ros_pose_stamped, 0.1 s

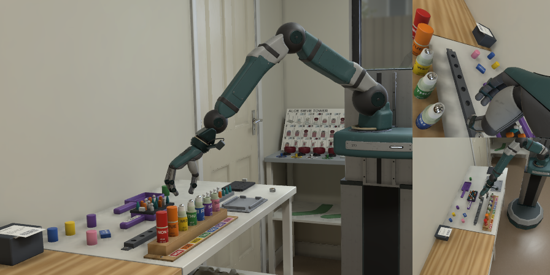R 510 -458 116, 1 0 -100, 68 -73 0, 31, tips 15 24 124, 21 70 126, 4 70 125. Base. Camera 1925 463 487, -86 -50 -12, -50 86 -4
pose: {position: {x: 0.5101, y: -0.4580, z: 0.1157}, orientation: {x: 0.931, y: 0.366, z: 0.002, w: 0.001}}
gripper: {position: 0.0311}
thumb: {thumb_x: 0.0147, thumb_y: 0.0240, thumb_z: 0.1238}
index: {index_x: 0.0208, index_y: 0.0703, index_z: 0.1256}
middle: {middle_x: 0.0044, middle_y: 0.0698, middle_z: 0.1252}
base: {forward: 0.0000, left: 0.0000, turn_left: 0.000}

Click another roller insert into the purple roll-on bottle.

pose: {position: {x: 0.5002, y: -0.4981, z: 0.0890}, orientation: {x: 0.939, y: 0.343, z: 0.000, w: 0.000}}
thumb: {thumb_x: 0.0149, thumb_y: 0.0240, thumb_z: 0.1239}
index: {index_x: 0.0207, index_y: 0.0702, index_z: 0.1256}
middle: {middle_x: 0.0045, middle_y: 0.0697, middle_z: 0.1252}
